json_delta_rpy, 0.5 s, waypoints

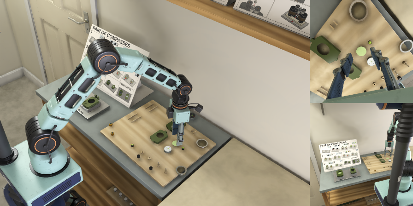R 530 -196 68, 0 -1 -100, -49 -87 0, 56. Base. Camera -271 -859 1147, 53 54 -65, 72 -69 2

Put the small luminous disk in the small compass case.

{"arm": {"position": {"x": 0.0, "y": 0.3, "z": -7.6}, "rotation": {"roll": 0.3, "pitch": 0.1, "yaw": -0.5}, "grip": 0.32}, "base": {"forward": -0.1, "left": -0.1, "turn_left": 0.0}}
